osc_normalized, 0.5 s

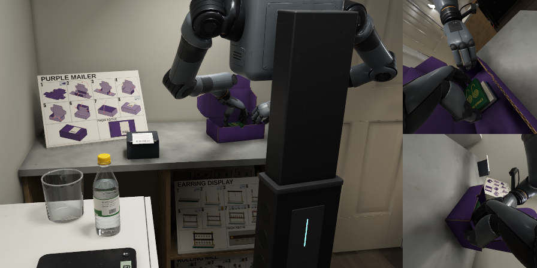R 520 -192 909, 61 1 -79, -1 100 1, 4, tips 18 39 122, 25 58 123, 6 60 122, -14 61 123. L 558 -85 910, 22 -4 -97, -3 100 -5, 66, tips 17 -7 124, 27 -89 125, 6 -90 125, -16 -85 121. Base. Camera -1048 625 1457, 89 -31 -33, -32 -95 2

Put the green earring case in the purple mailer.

[0.000, 0.000, 0.000, 0.000, 0.000, 0.000, 1.00, -0.005, -0.006, 0.000, 0.000, 0.000, 0.000, 0.000, 0.001, -0.001, 0.000, -0.026, -0.008, 0.004, -0.005, -0.066, 0.007, 0.014, -0.001, -0.36, -0.008, 0.086, 0.001, 0.006, -0.058, 0.000, 0.000, -0.033, 0.001, 0.001, -0.008, 0.000, 0.000, 0.000, 0.000]
